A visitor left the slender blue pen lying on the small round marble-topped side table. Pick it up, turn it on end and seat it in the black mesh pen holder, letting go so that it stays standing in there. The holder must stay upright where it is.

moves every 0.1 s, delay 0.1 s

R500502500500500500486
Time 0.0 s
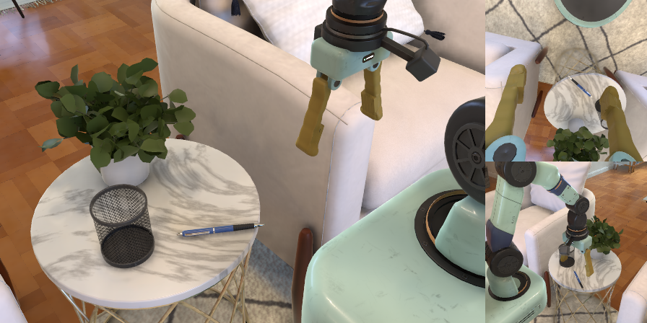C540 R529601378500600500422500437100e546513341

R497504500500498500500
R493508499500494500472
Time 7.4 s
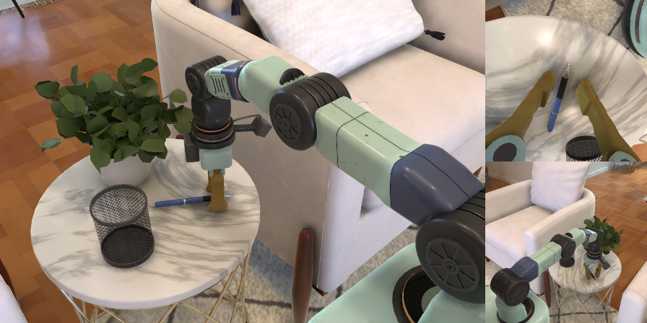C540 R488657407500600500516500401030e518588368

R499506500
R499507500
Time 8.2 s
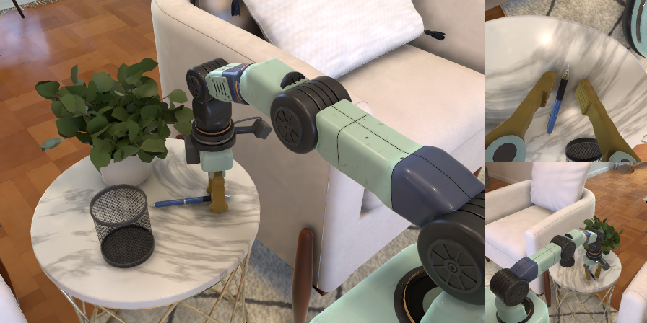C540 R488658407500600500516500401029e518589368

R499509500500500500490
R499509500500500500490
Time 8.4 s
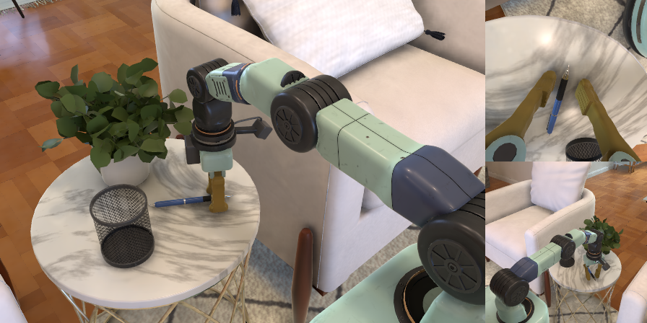C540 R488658407500600500516500401029e518588368

hold
hold
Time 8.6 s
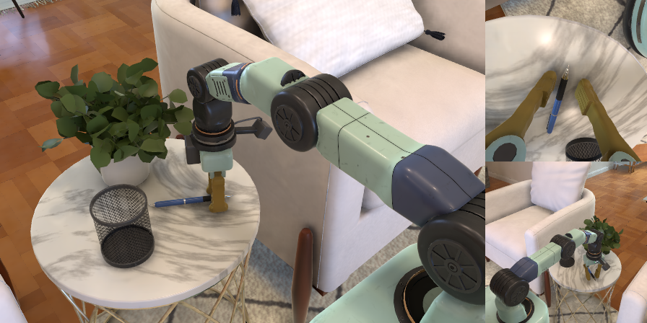C540 R488658406500600500516500401023e518588368

R499508502500500500490
R499508502500500500490
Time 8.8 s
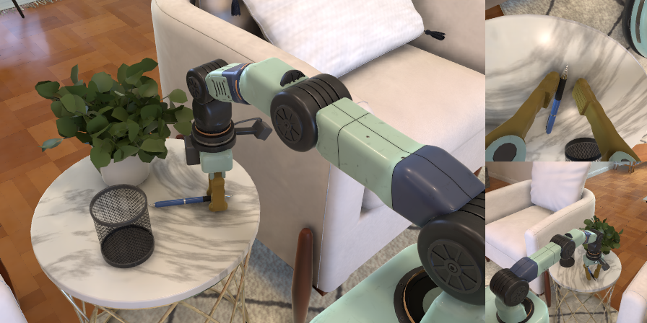C540 R488658406500600500516500401016e518588368

R500507502500500500494
hold
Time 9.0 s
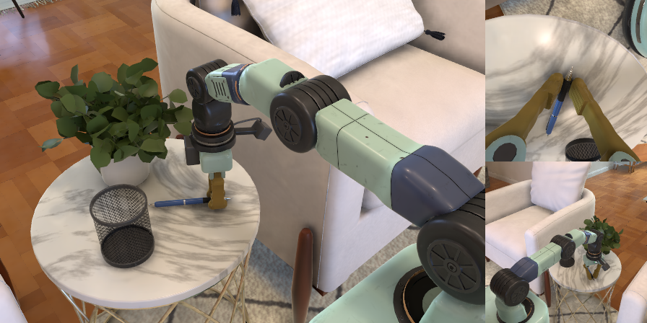C540 R487658406500600500516500401009e518588368

hold
hold
R500507501500500500497
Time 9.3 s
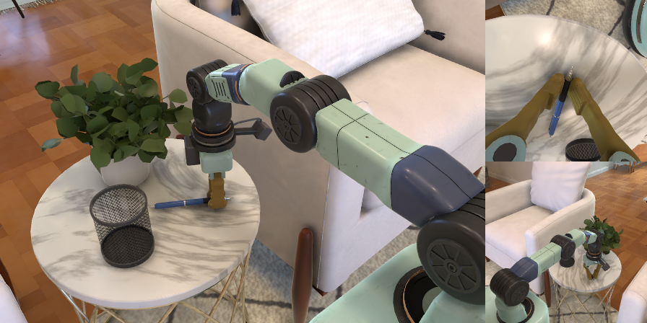C540 R487658406500600500516500401008e518588368

hold
hold
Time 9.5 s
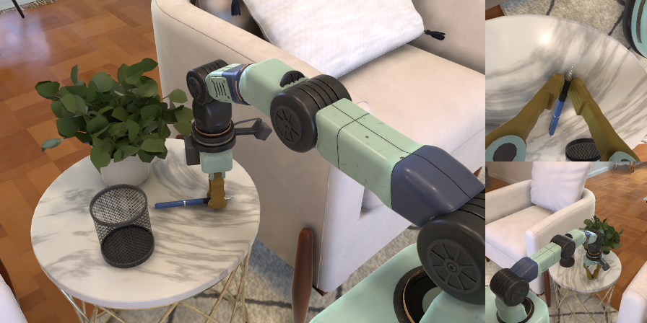C540 R487658406500600500516500401008e518588368

R501496500
R502484498500499500500
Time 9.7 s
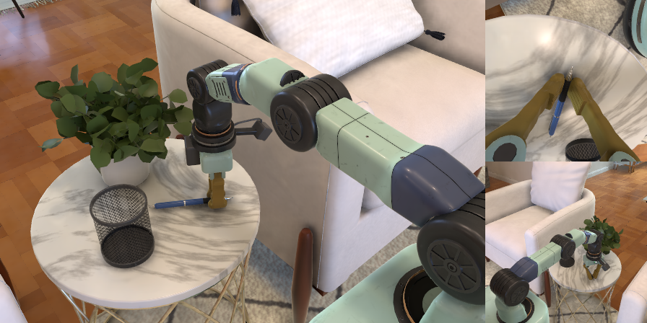C540 R487658406500600500516500401008e518588368

R504468495503495502500
R506460492506491504500
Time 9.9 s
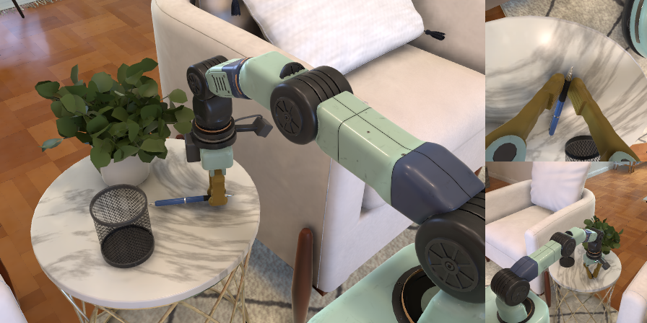C540 R488655406500600500516500401008e519584368

R507462491508488504500
R507467491509486504500
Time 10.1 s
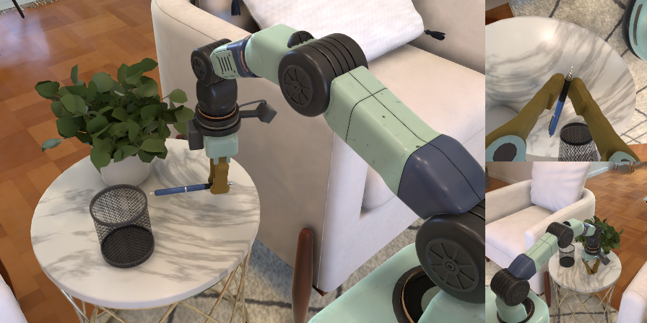C540 R489644404495600506524507403008e522566363

R506471493511485503500
R505473494511485502500
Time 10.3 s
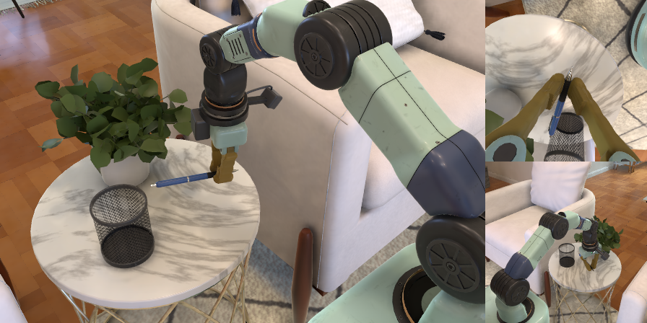C540 R490638403492599511532513406008e524561360

R503475494511485502500
R501477494512486501500
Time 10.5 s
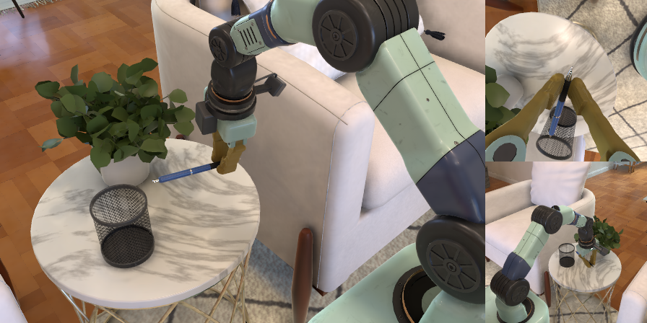C540 R491632402489598519542522412008e527554355

R498479494513486500500
R495480495513486499500
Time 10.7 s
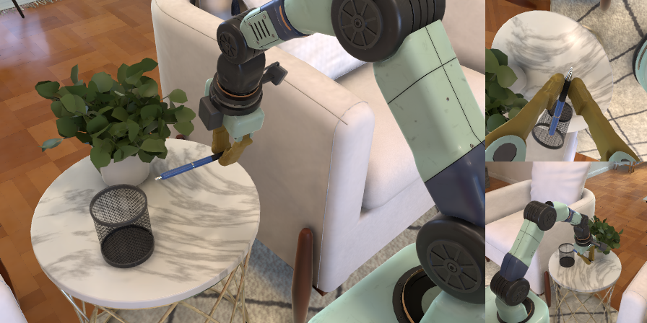C540 R492627400485595526550530419008e530550351

R492481495513487499500
R490483494513487499500
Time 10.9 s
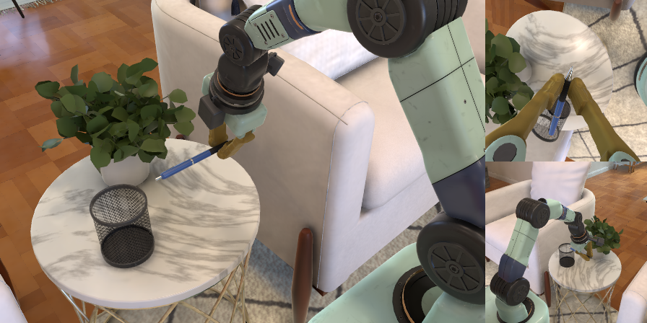C540 R491622399482592534559538429008e533546346

R487484494514487498500
R485485494514487498500
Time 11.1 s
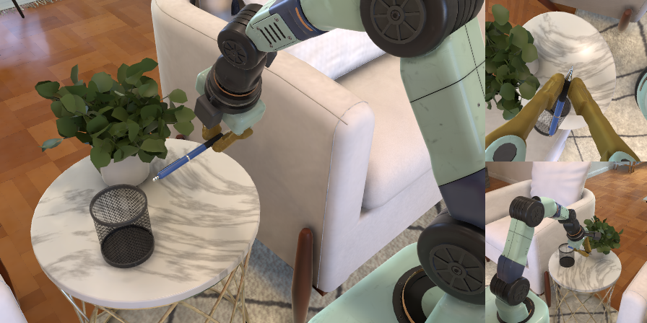C540 R489618398479589541565544439008e534544343

R482487494514488497500
R480489493514488497500
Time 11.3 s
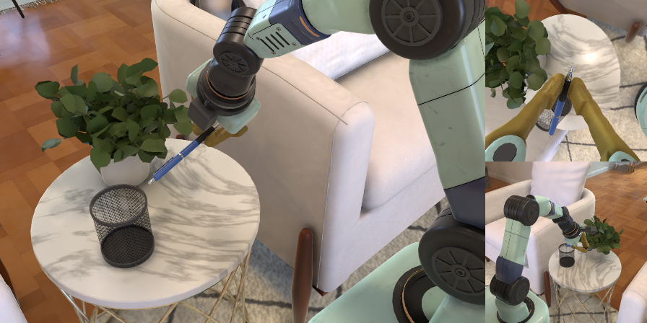C540 R485614397476584548572549450008e535543340

R479490493514488497500
R479491493515488496500
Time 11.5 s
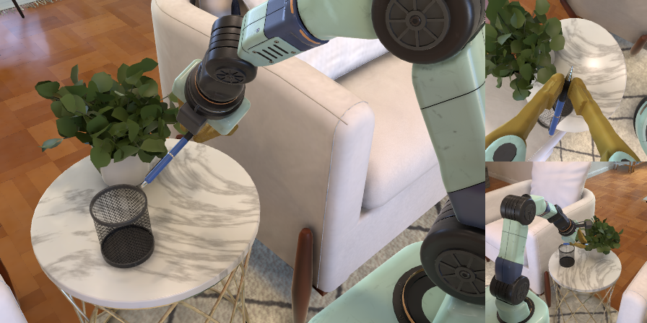C540 R481611395474579555577552462008e534543338

R479492494515489496500
R478492495515490496500
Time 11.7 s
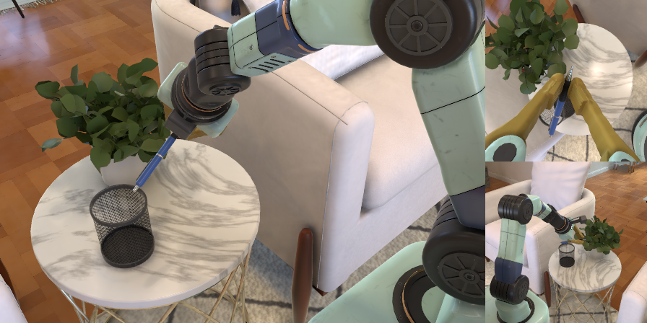C540 R477609394471574561581553475008e533543336

R478493495516490495500
R478495494516490494500
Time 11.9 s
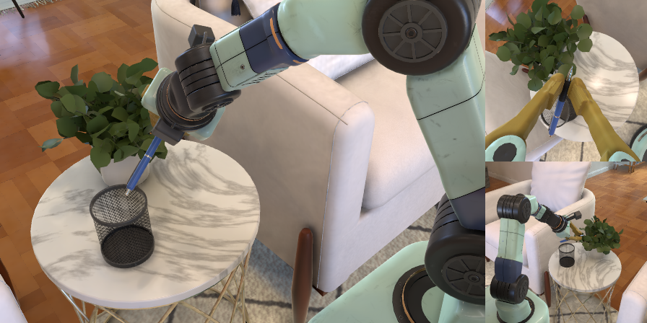C540 R472606392468568566584552487008e531544335

R479496494516491493500
R480496495516492493500
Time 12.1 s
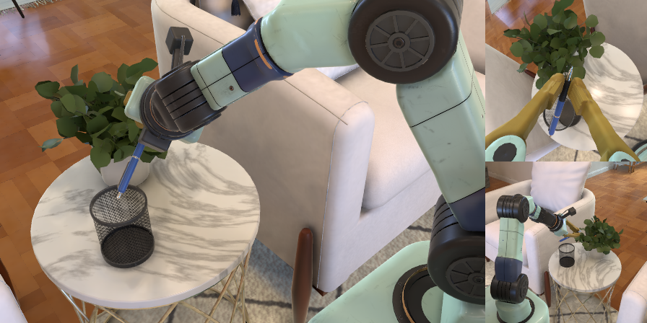C540 R467605391466561572587549499008e528545334

R481497495516493492500
R482497496516493492500
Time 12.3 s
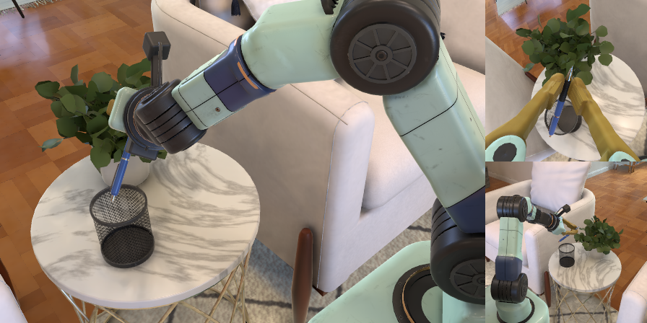C540 R462604390465554577590543510008e524547333

R484498496516494491500
R487499497516496491500
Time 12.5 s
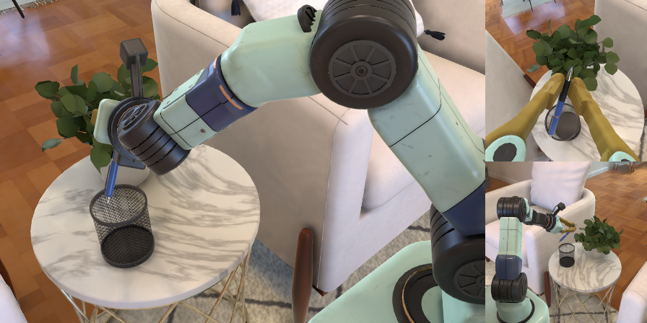C540 R458602389465545582592534521008e519550332

R490499498516497490500
R491499498515497489500
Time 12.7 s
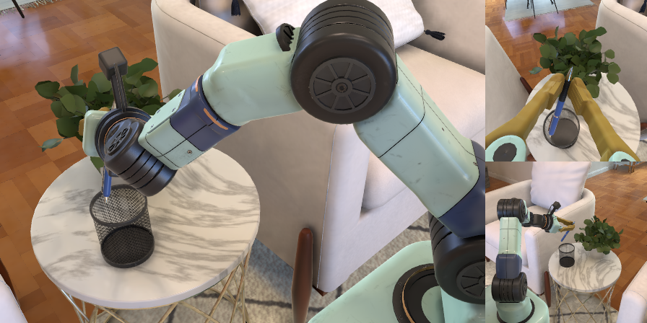C540 R455602388465539585593527526008e517552331

R493499498513498490500
R495500499512499491500
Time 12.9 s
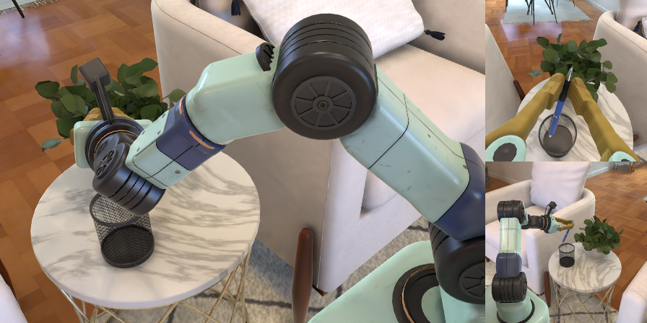C540 R453601388466532589594516530008e514554330

R496500500509499493500
R498501500506499495500
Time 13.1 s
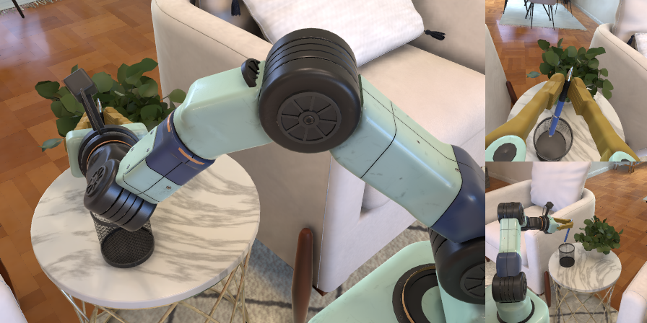C540 R452601387468526591595506532008e511557330

R499501500
R500502500501500499500
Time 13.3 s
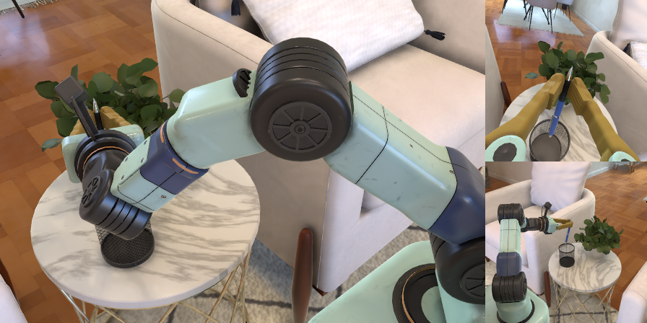C540 R452601387468523592595501532008e510558329

hold
hold
